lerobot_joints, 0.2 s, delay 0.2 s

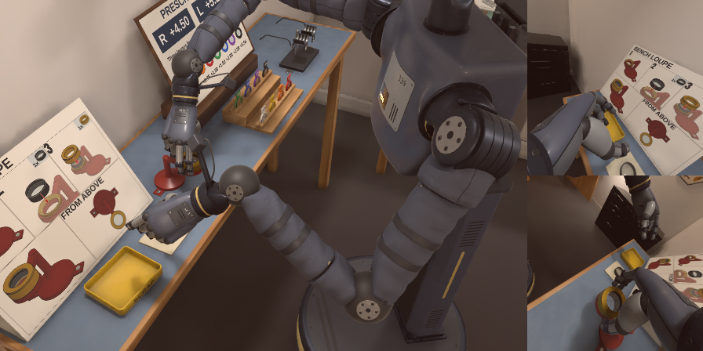R joints 94 44 -112 94 -64 39 141, 542 -124 901, 0 0 -100, 27 96 0, 66, tips 15 6 125, 24 87 125, 7 87 126, -10 40 66, -22 39 59. L joints 27 16 -25 111 4 -73 89, 627 104 967, 49 -59 -64, -77 -64 0, 41, tips 15 -8 124, 16 -85 125, 6 -44 74, -10 -40 66, -22 -39 60. Torso joints 688. Base. Camera 481 792 1702, -9 -72 -69, -99 13 0
{"right_j1.pos": 93.7, "right_j2.pos": 43.6, "right_j3.pos": -111.7, "right_j4.pos": 93.7, "right_j5.pos": -64.4, "right_j6.pos": 38.6, "right_j7.pos": 140.7, "right_grip.pos": 69, "right_thumb_x.pos": 14.7, "right_thumb_y.pos": 6.3, "right_thumb_z.pos": 124.6, "right_index_x.pos": 24.1, "right_index_y.pos": 87.5, "right_index_z.pos": 125.4, "right_middle_x.pos": 6.6, "right_middle_y.pos": 87.2, "right_middle_z.pos": 125.8, "right_ring_x.pos": -9.7, "right_ring_y.pos": 39.9, "right_ring_z.pos": 65.7, "right_little_x.pos": -21.6, "right_little_y.pos": 39.3, "right_little_z.pos": 59.0, "left_j1.pos": 26.7, "left_j2.pos": 16.1, "left_j3.pos": -25.3, "left_j4.pos": 111.1, "left_j5.pos": 3.8, "left_j6.pos": -72.8, "left_j7.pos": 88.9, "left_grip.pos": 42, "left_thumb_x.pos": 15.3, "left_thumb_y.pos": -8.5, "left_thumb_z.pos": 124.5, "left_index_x.pos": 15.6, "left_index_y.pos": -84.6, "left_index_z.pos": 125.3, "left_middle_x.pos": 5.9, "left_middle_y.pos": -43.9, "left_middle_z.pos": 74.3, "left_ring_x.pos": -10.1, "left_ring_y.pos": -40.2, "left_ring_z.pos": 66.4, "left_little_x.pos": -21.5, "left_little_y.pos": -39.0, "left_little_z.pos": 59.7, "t1.pos": 688.2, "forward.pos": 0.0, "left.pos": 0.0, "turn_left.pos": 0.0}

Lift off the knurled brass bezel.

{"right_j1.pos": 93.8, "right_j2.pos": 43.0, "right_j3.pos": -111.7, "right_j4.pos": 93.4, "right_j5.pos": -64.5, "right_j6.pos": 39.4, "right_j7.pos": 140.1, "right_grip.pos": 45, "right_thumb_x.pos": 14.7, "right_thumb_y.pos": 18.5, "right_thumb_z.pos": 124.7, "right_index_x.pos": 24.1, "right_index_y.pos": 75.5, "right_index_z.pos": 125.4, "right_middle_x.pos": 6.6, "right_middle_y.pos": 78.6, "right_middle_z.pos": 125.9, "right_ring_x.pos": -9.7, "right_ring_y.pos": 39.9, "right_ring_z.pos": 65.9, "right_little_x.pos": -21.5, "right_little_y.pos": 39.3, "right_little_z.pos": 59.1, "left_j1.pos": 26.7, "left_j2.pos": 16.1, "left_j3.pos": -25.3, "left_j4.pos": 111.1, "left_j5.pos": 3.8, "left_j6.pos": -72.8, "left_j7.pos": 88.9, "left_grip.pos": 42, "left_thumb_x.pos": 15.3, "left_thumb_y.pos": -8.7, "left_thumb_z.pos": 124.4, "left_index_x.pos": 15.6, "left_index_y.pos": -84.8, "left_index_z.pos": 125.3, "left_middle_x.pos": 5.9, "left_middle_y.pos": -43.9, "left_middle_z.pos": 73.6, "left_ring_x.pos": -10.1, "left_ring_y.pos": -40.3, "left_ring_z.pos": 66.5, "left_little_x.pos": -21.1, "left_little_y.pos": -39.7, "left_little_z.pos": 59.4, "t1.pos": 688.2, "forward.pos": 0.0, "left.pos": 0.0, "turn_left.pos": 0.0}
